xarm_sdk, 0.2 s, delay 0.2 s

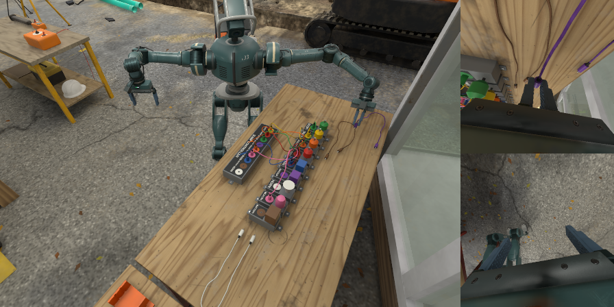R 399 -443 235, 0 0 -100, 0 -100 0, 110. L 370 660 94, 52 -21 -83, 46 89 6, 13. Base. Camera 1419 106 988, -67 -8 -74, -8 100 -4
right.set_servo_cartesian([398.9, -442.6, 234.6, -180.0, 0.0, 0.0])
right.set_gripper_position(850)
left.set_servo_cartesian([370.0, 659.8, 94.4, 175.8, 33.8, 150.2])
left.set_gripper_position(102)
base.move(0.0, 0.0, 0.0)

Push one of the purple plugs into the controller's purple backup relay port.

right.set_servo_cartesian([398.9, -442.3, 234.9, -180.0, 0.0, 0.0])
left.set_servo_cartesian([368.0, 657.6, 100.2, 175.7, 33.7, 149.6])
left.set_gripper_position(4)
base.move(0.0, -0.1, 0.0)
